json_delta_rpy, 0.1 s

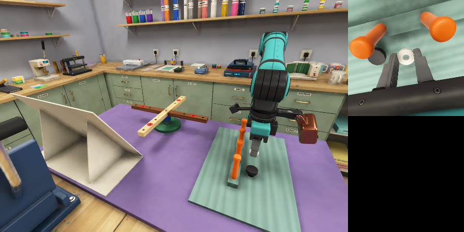R 778 83 66, 0 0 -100, -99 -15 0, 26. Camera 1284 119 440, -72 -51 -47, -56 83 -5

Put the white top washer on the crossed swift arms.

{"arm": {"grip": 0.16}}
